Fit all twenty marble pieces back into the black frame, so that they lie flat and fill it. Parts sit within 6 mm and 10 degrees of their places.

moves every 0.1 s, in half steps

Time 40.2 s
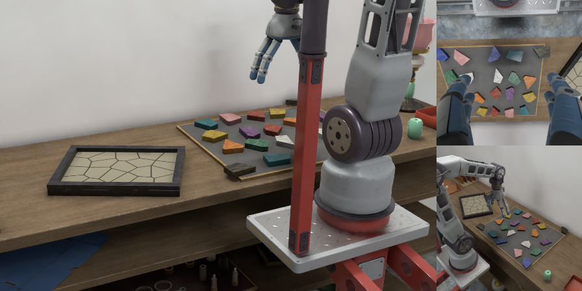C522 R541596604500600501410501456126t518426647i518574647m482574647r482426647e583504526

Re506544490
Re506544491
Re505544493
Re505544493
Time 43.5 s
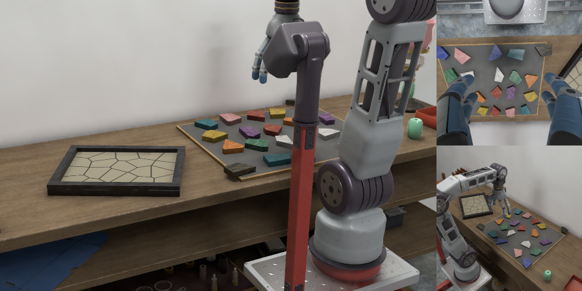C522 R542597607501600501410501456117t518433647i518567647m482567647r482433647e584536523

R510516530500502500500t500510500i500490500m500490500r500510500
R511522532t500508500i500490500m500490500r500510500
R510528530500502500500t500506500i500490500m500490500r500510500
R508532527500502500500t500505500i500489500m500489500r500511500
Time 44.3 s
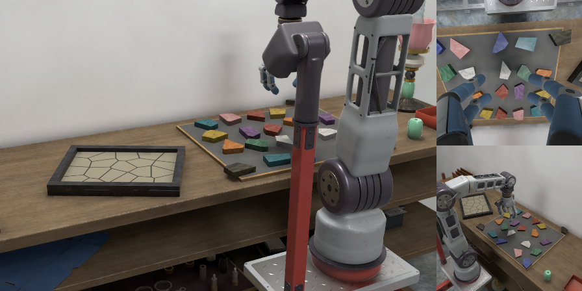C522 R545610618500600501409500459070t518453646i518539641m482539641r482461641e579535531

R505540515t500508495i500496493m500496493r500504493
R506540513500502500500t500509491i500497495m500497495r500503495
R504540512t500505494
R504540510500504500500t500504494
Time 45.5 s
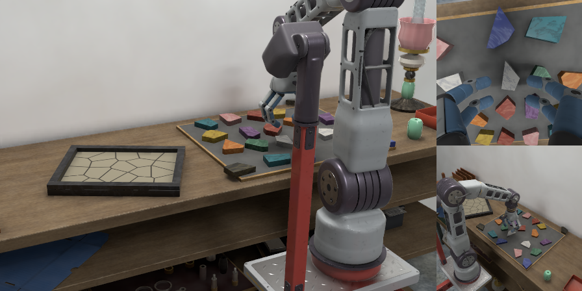C522 R547636624500600500407500463055t518465635i518535635m482535635r482465635e574535543

R499536502
R500530500
R501520498
R500514500
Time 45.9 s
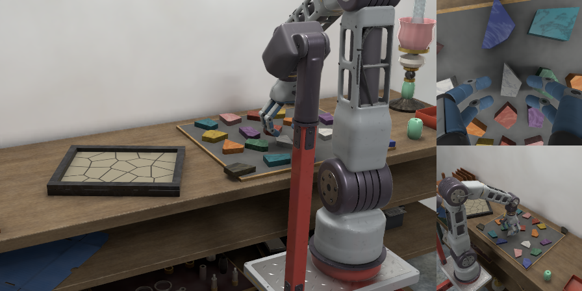C522 R547642624500600501407500464055t518465635i518535635m482535635r482465635e573535546

hold
hold
hold
R500516500500502500500t500503495i500497495m500497495r500503495
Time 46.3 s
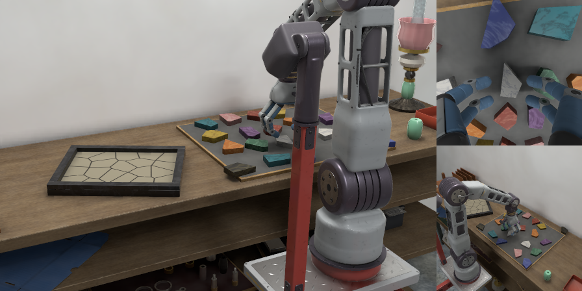C522 R547643624500600501407500465054t518465635i518535635m482535635r482465635e573535547

R499530502t500505495i500495495m500495495r500505495
R499534502498502499500i500495497m500495497r500505497
R500528500i500495499m500495499r500505499
R501518498t500501500i500495500m500495500r500505500
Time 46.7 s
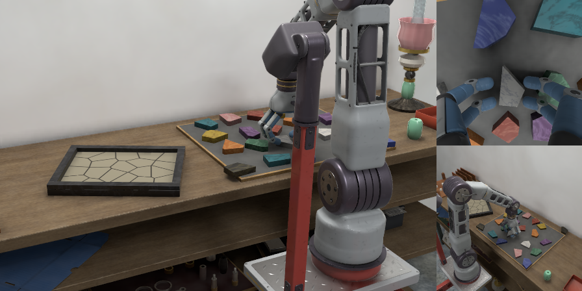C522 R547650624500600500406500466043t518469630i518529631m482529631r482471631e572535551

R500506500t500502500i500495500m500495500r500505500
R500502500t500503500i500495500m500495500r500505500
Rt500505500i500495500m500495500r500505500
Rt500505500i500495500m500500499r500500499
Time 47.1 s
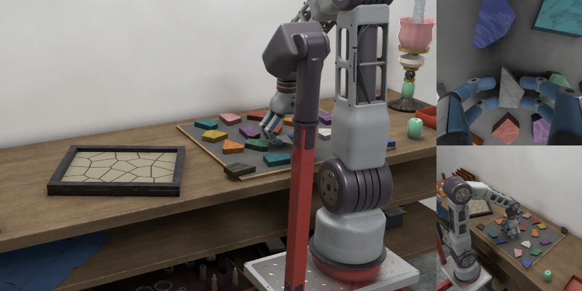C522 R547650624500600500406500466033t518474631i518523631m482525631r482475631e571535551

Rt500504500i500495500m500501500r500499500
Rt500504500i500495500
Rt500503500i500495500
Rt500503500i500501500
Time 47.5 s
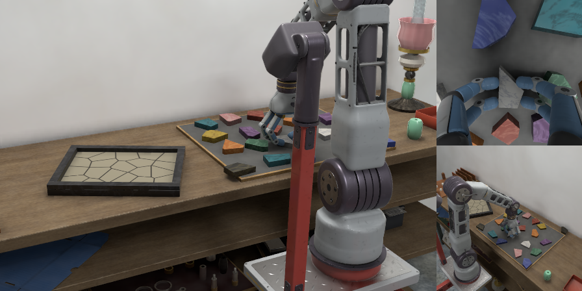C522 R547650624500600500406500466025t518478631i518518631m482526631r482474631e571535551

Rt500499500i500499500m500499500r500501500
Rt500502498i500493496m500493497r500507497
Rt500505497i500488494m500488495r500512495
hold
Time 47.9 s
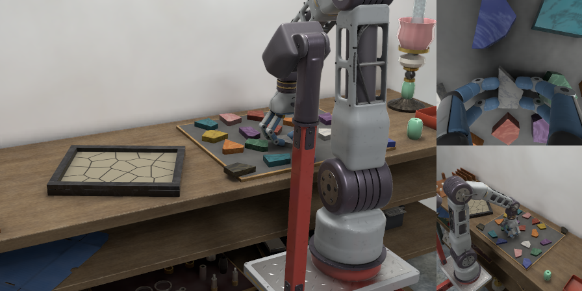C522 R547650624500600500406500466023t518478630i518517630m482523630r482476630e571535551

Rm500491497
hold
R500496500
R498488499i500490495
R496474500500498500500
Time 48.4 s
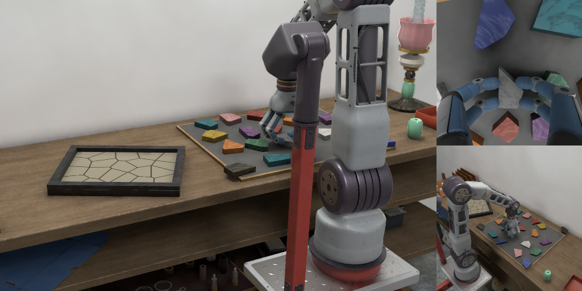C522 R547649624500600500406500466023t518479630i518517630m482524630r482476630e572535551

R487462499500494500500
R459464490500486500500
R428474481500478500500t500506497i500488494m500489495r500511496
R405486479500472500500t500507497i500487493m500488495r500512495
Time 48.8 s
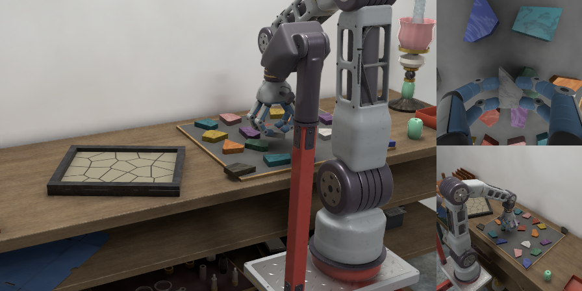C522 R538642622501600500410501457023t518479630i518517630m482524630r482476630e572535548

R394494474500470500500t500508496i500485492m500486494r500514494
R390498473499470502500
R388500472499468502500
R388500474499468502500
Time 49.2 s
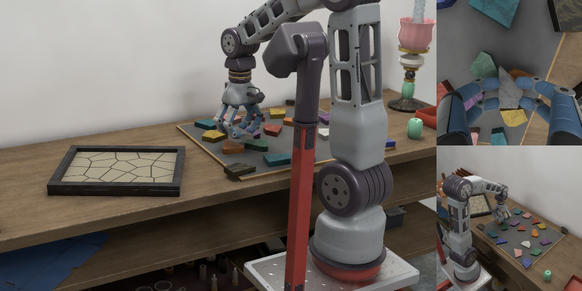C522 R512641616501600501424501435023t518479630i518517631m482524630r482476630e566535552

R389500475499468502500
R389502475499468502500
R390502473499468502500
R390500473499468502500
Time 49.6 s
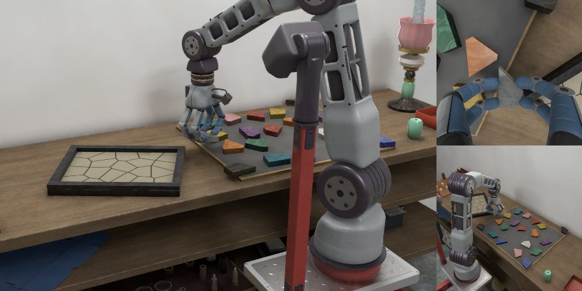C522 R491641611501600500440501420023t518479630i518517631m482524630r482476630e555538557

R389500475499470502500
R389502475499470502500
R390502473499468502500
R390500473500468500500
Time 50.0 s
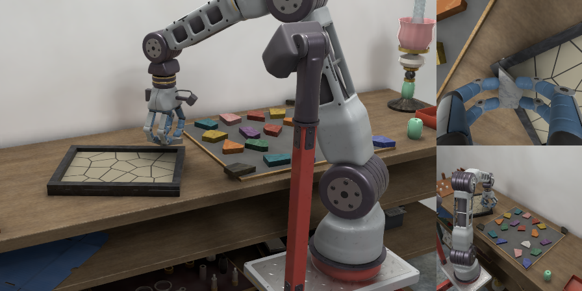C522 R465641605501600500463501407023t518479630i518517631m482523630r482476630e540542561

R390500473500468500500
R390502473499468502500
R389502475499468502500
R391500475499468502500
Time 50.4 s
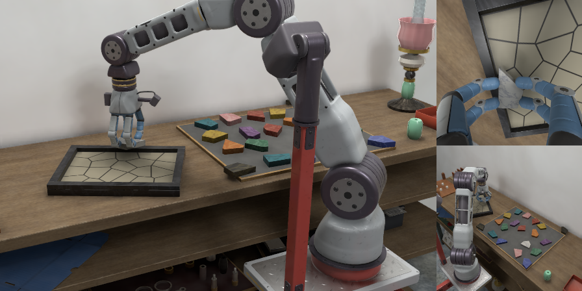C522 R443641600501600501483501402023t518479630i518517631m482523630r482476630e524550564

R394500474499470502500
R406502477499474502500
R423504482499478502500
R447504487499484502500
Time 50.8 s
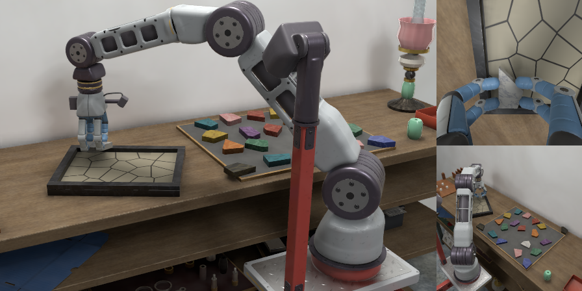C522 R422642595501600500504500400023t518479630i518517631m482523630r482476630e509561564

R469504492500490500500
R486502497500494500500
hold
hold
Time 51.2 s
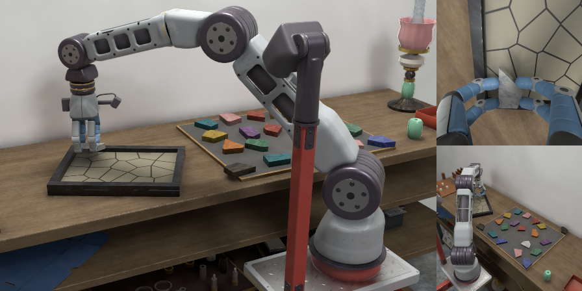C522 R419642594501600500508500400023t518479630i518517631m482523630r482476630e505564564

hold
R498502504502502501500
R498506506
R498510504
R499514502
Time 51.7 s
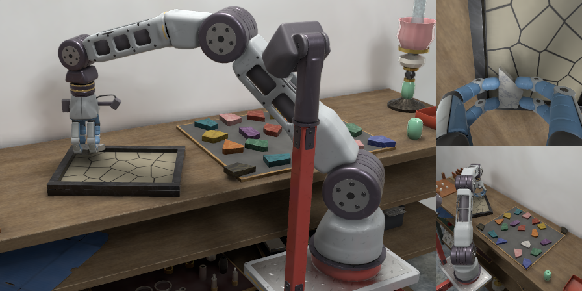C522 R418643595500600501507501400023t518479630i518517631m482523630r482476630e505564565

R500518500
R500518500
R500516500
R500512500
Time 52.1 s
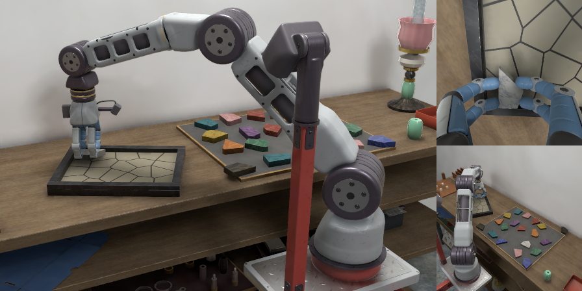C522 R418647595500600501507501400023t518479630i518517631m482523630r482476630e504565565

R500508500i500485491r500513495
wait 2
Rt500506498i500489494m500490496r500510497
Rt500502499i500496498m500496499r500504499
Rt500499500i500501500m500500501r500500501
Rm500501500r500499500
Rt500499500i500501500m500501500
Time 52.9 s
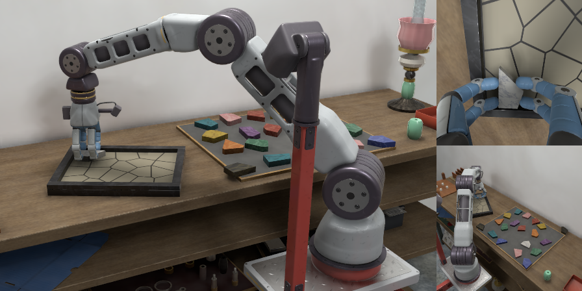C522 R418648595500600501507501400025t518477630i518518630m482524631r482475631e504565565

Rt500499500i500501500m500501500r500499500
Rt500496500i500504500m500503500r500497500
Rt500493501i500509500m500506500r500494500
Rt500495500i500510500
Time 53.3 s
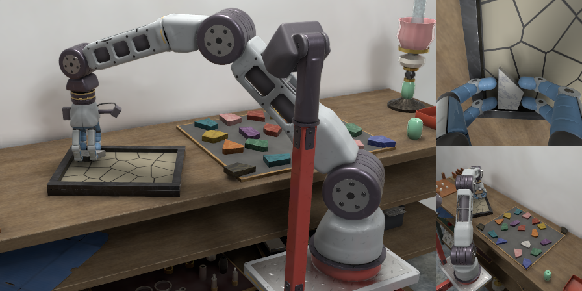C522 R418648595500600501507501400035t518473630i518524630m482529630r482470631e504565565

Rt500497501i500507500m500502500r500498500
Rm500499500r500501500
Rr500502500
Rr500502500
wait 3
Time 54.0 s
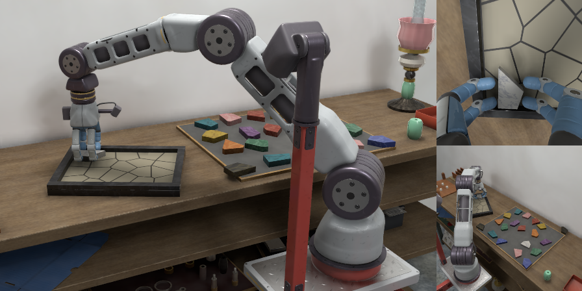C522 R418648595500600501507501400041t518472630i518529630m482529630r482471631e504565565

R500502500502500501500
R500500500508500501500
R500498500516498502500t500498501
R497496501523492503500t500499500
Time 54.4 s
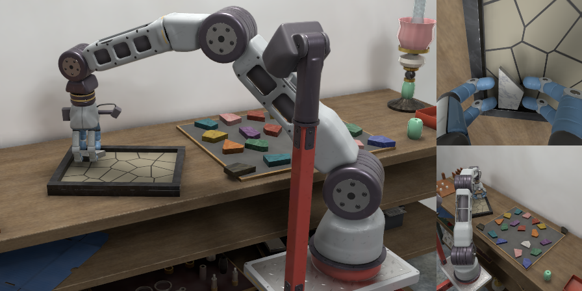C522 R418648595499600510508510401043t518470631i518529630m482529630r482471631e505564563

R495496502523484503500t500501500
R494498504514478502500
R493498506506476502500
R494500510502482501500
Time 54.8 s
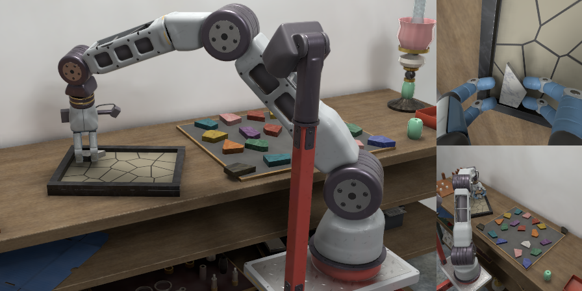C522 R417647596495598518523519405042t518471631i518529630m482529630r482471631e506562560

R494500515
R494502521
R494500526
R493500523
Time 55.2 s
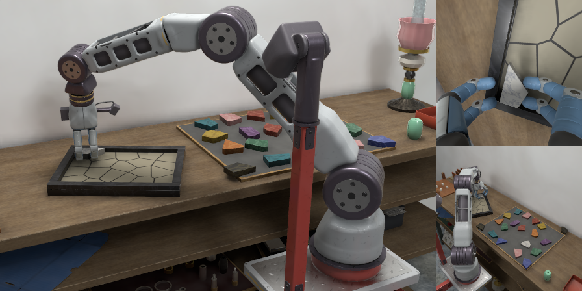C522 R415647601495598518525519405042t518471631i518529630m482529630r482471631e505564562

R495500517
R496500509
R498500506
hold
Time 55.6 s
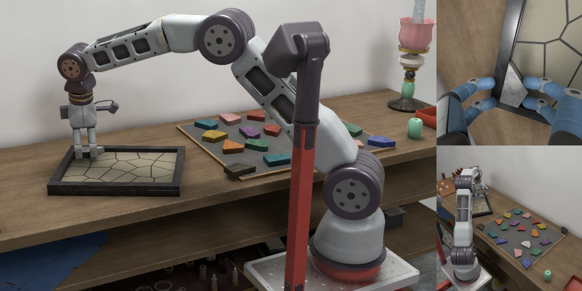C522 R415647603495598518525519405042t518471631i518529630m482529630r482471631e504565564

hold
hold
R501496498t500496500i500503501m500504501r500497501
R502490496t500493504i500507505m500507505r500493505
R502476496t500490509i500509509m500509509r500491509
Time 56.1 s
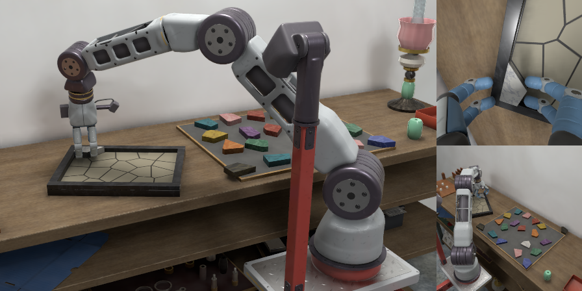C522 R415646603495598518525519405052t518466634i518534634m482534634r482466634e504564563

R504462500t500491511i500509511m500509511r500491511
R527458507498510499500i500506508r500494508
R554466515498520499500t500497504
R582480522496530498500t500496502
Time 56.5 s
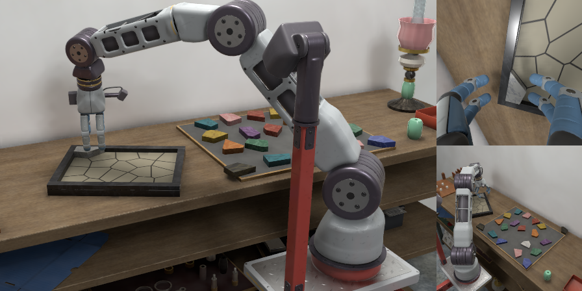C522 R421638604497598518518518403067t518459643i518542643m482542643r482458643e510560563

R600490525496536500500t500499500
R609496529497538501500t500503499
R610498527498538499500t500503499
R610500527496538498500t500501500
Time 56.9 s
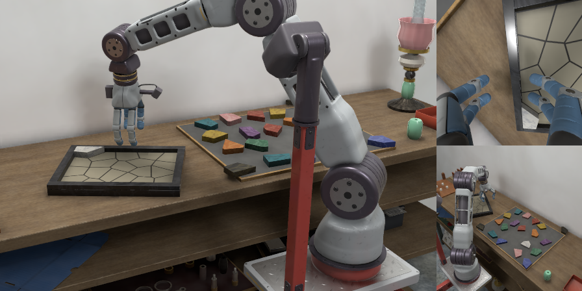C522 R447638610501599516487516402067t518459643i518542644m482541643r482458644e525550563

R609498529496538498500t500499500
R609498529496538498500
R609498529496538498500
R609498529498538499500
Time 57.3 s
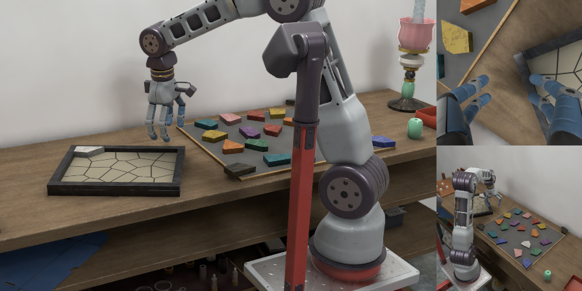C522 R471637617505599512460513409067t518459643i518542644m482541643r482458644e539543563

R609500529497538501500
R609500529497540501500
R609498529497540501500
R610498527498538499500
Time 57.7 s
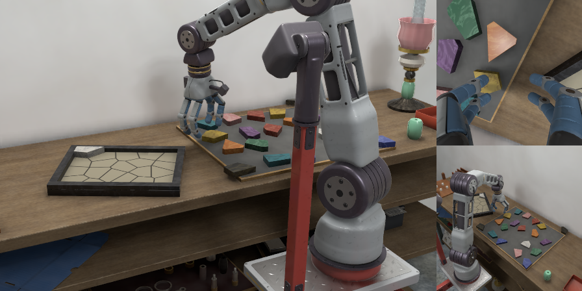C522 R494637622506599508435510425067t518458643i518542644m482541643r482458644e552539560

R610500527498538499500
R609500529497538501500
R609498529497538501500
R609498529499538502500
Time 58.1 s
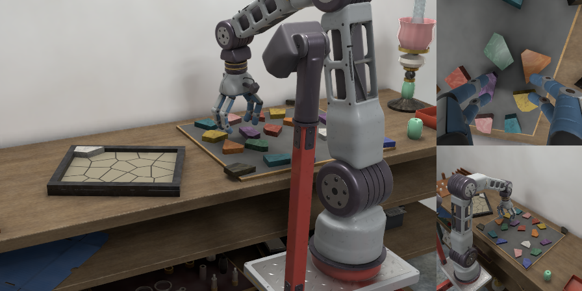C522 R518638628506600504416508446067t518458643i518542644m482541643r482458644e562536557

R609500529499538502500
R612500528499538502500
R612500528498538499500
R611498530500538500500
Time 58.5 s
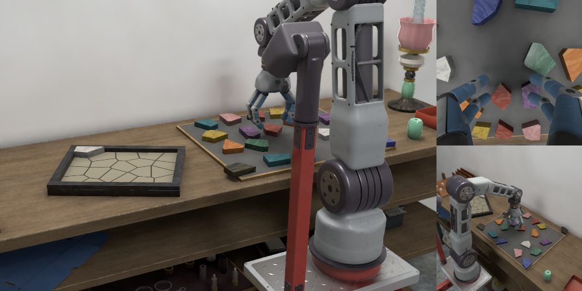C522 R539638633505600502405506468067t518458643i518542644m482541643r482458644e569536555

R609500529499538502500
R610500527499538502500
R612502528500538500500
R611500530500538500500
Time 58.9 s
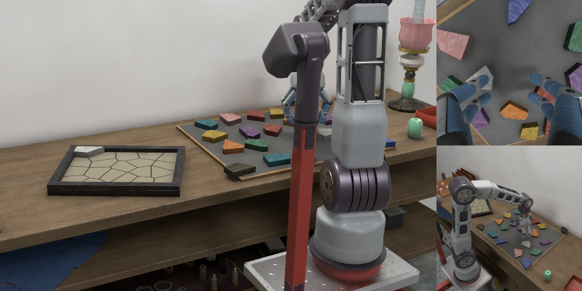C522 R566638640503600500400503500067t518458643i518542644m482541643r482458644e573536556

R611500530501538503500
R611502530501538503500
R608506527502538501500
R592514522500534500500
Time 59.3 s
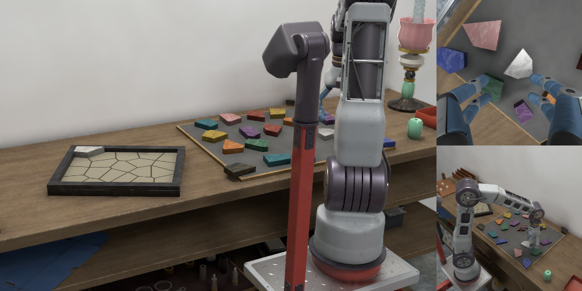C522 R589638646501600500404501528067t518458643i518542644m482541643r482458644e577536561

R575520517500528500500
R547526512501518498500
R521522506501512498500
R506514502
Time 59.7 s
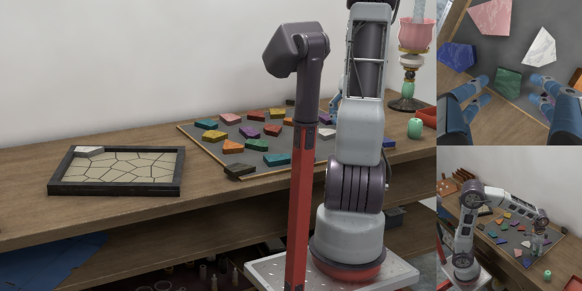C522 R597643648501600500408501540067t518458643i518542644m482541643r482458644e580538567

hold
hold
hold
R498514499502500501500t500504495i500496495m500497495r500503495
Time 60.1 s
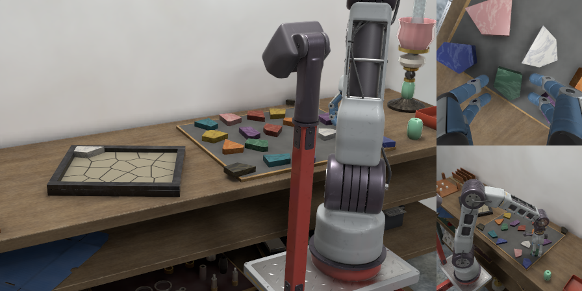C522 R597644648501600500409501540067t518459643i518542643m482541643r482459644e580538567

R498528499t500505493i500495493m500495493r500505493
R498532499t500504494i500495493m500495493r500504493
R500526500t500503496i500496493m500496493r500504493
R500516500i500496494m500496494r500505494
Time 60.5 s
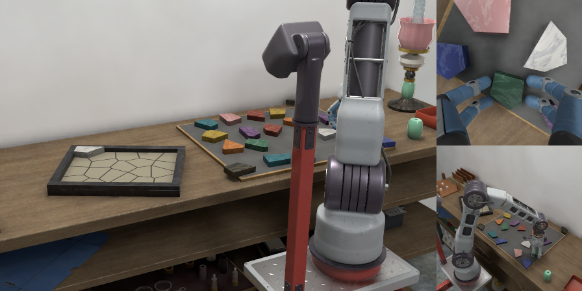C522 R597650648500600501409500540053t518465636i518534634m482534634r482466634e581539569

R500506500i500495496m500496496r500505496
Rt500501498i500495498m500495498r500505498
Rt500503496i500496499m500496499r500504499
Rt500504496i500496499m500495499
